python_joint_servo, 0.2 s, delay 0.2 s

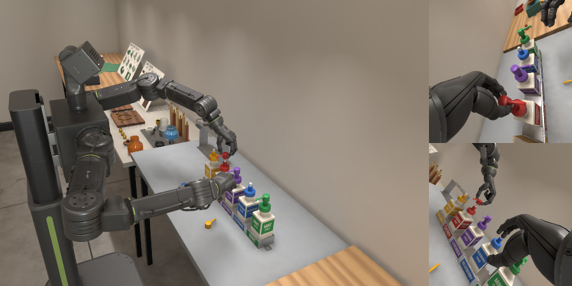R joints 89 112 -92 115 143 -32 -60, 421 -423 202, 45 27 -85, 73 43 53, 45, tips 13 11 105, 20 69 105, 5 68 106, -8 34 55, -18 33 50. L joints 108 -11 -103 61 99 -50 24, 541 -220 211, 0 0 -100, -65 76 0, 18, tips 13 -23 105, 20 -54 106, 6 -53 105, -8 -35 50, -18 -34 45. Torso joints 639. Base. Camera -46 -1177 829, 43 78 -45, 88 -47 4
right.servo_j([1.551, 1.953, -1.611, 2.005, 2.494, -0.558, -1.043])
right.gripper.move(0.045)
right.move_thumb(0.013, 0.011, 0.105)
right.move_index(0.020, 0.069, 0.105)
right.move_middle(0.005, 0.068, 0.106)
right.move_ring(-0.008, 0.034, 0.055)
right.move_little(-0.018, 0.033, 0.050)
left.servo_j([1.885, -0.189, -1.803, 1.058, 1.731, -0.875, 0.427])
left.gripper.move(0.018)
left.move_thumb(0.013, -0.023, 0.105)
left.move_index(0.020, -0.054, 0.106)
left.move_middle(0.006, -0.053, 0.105)
left.move_ring(-0.008, -0.035, 0.050)
left.move_little(-0.018, -0.034, 0.045)
torso.move(0.639)
base.move(0.000, 0.000, 0.000)

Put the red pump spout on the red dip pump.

right.servo_j([1.552, 1.954, -1.614, 2.005, 2.495, -0.558, -1.046])
right.move_ring(-0.008, 0.034, 0.054)
right.move_little(-0.018, 0.033, 0.049)
left.servo_j([1.816, -0.178, -1.728, 1.046, 1.673, -0.908, 0.368])
left.gripper.move(0.004)
left.move_thumb(0.012, -0.030, 0.103)
left.move_index(0.019, -0.051, 0.105)
left.move_middle(0.005, -0.050, 0.104)
left.move_ring(-0.008, -0.035, 0.051)
